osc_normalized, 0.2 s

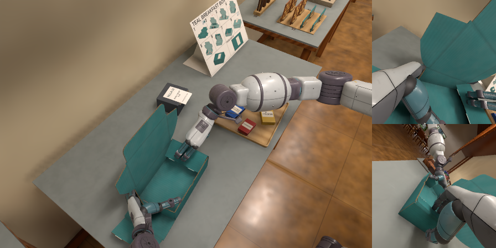R 745 119 69, 27 22 -94, -18 97 18, 59, tips 22 19 153, 30 98 154, 6 98 154. L 715 314 44, 11 -90 -41, -94 -23 25, 119, tips 32 37 139, 30 -150 140, 7 -149 142. Base. Camera 375 533 942, 42 -45 -79, -73 -68 1

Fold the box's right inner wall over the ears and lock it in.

[0.015, -0.006, -0.051, -0.155, 0.029, 0.007, 0.13, 0.000, 0.010, 0.000, 0.000, -0.008, 0.000, 0.000, -0.007, 0.000, 0.000, 0.000, 0.000, 0.000, 0.000, 0.000, -1.00, 0.000, 0.000, 0.000, 0.000, 0.000, 0.000, 0.000, 0.000, 0.000, 0.000, 0.000, 0.000]
